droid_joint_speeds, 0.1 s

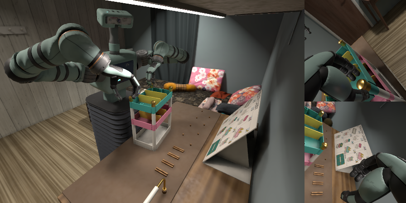R joints 84 97 -56 93 153 -83 -10, 485 -353 1178, 6 7 -100, 61 79 9, 30, tips 13 18 104, 18 61 105, 4 61 105. L joints 87 48 -49 127 118 -84 41, 329 -9 1097, -2 0 -100, -13 99 0, 30, tips 12 -18 105, 16 -61 105, 3 -60 105. Torso joints 247. Base. Camera 815 -660 1374, -53 72 -44, 81 59 -2

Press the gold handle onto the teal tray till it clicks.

[0.00, 0.00, 0.00, 0.00, 0.00, 0.00, 0.00, 0.63, 0.000, 0.000, 0.000, 0.000, 0.000, 0.000, 0.000, 0.000, 0.000, 0.33, 0.08, 0.11, -0.14, 0.42, -0.08, 0.02, 0.62, 0.000, 0.000, 0.000, 0.000, 0.000, 0.000, 0.000, 0.000, 0.000, 0.000, 0.000, 0.000, 0.00]
